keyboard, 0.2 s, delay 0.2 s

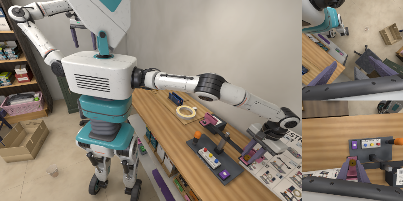R 496 553 379, -2 100 4, -27 -5 96, 27. L -451 248 1011, 0 100 0, -98 0 19, 128. Base. Camera 720, 3 56 83, 100 -6 0

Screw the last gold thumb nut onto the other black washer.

R> z12
